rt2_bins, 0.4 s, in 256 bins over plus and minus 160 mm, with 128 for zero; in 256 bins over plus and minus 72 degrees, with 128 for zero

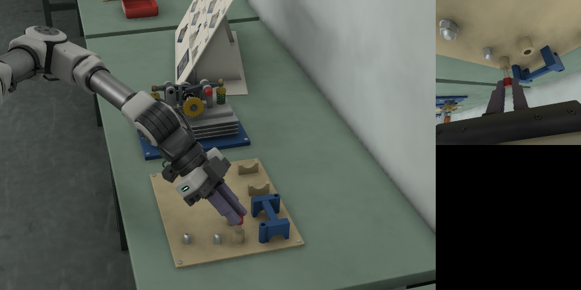R 640 -234 918, 36 -61 -71, 86 50 0, 14. Base. Camera 82 -1001 1695, 47 69 -55, 83 -56 -1

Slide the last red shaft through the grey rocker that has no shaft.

0 130 135 161 126 131 131 254 128 128 128
